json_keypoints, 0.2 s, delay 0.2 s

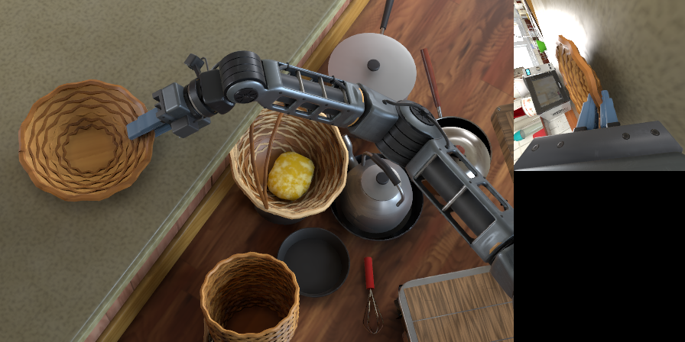R 945 -435 934, 84 2 -54, -54 1 -84, 11. Camera 899 264 2257, -10 -40 -91, -98 20 2
{"arm": {"points": [843.8, -437.9, 998.4, 953.1, -435.7, 946.6, 936.6, -435.3, 920.8]}}

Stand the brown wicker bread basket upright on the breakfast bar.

{"arm": {"points": [844.8, -437.6, 996.2, 958.9, -435.5, 951.5, 931.8, -435.1, 909.8]}}
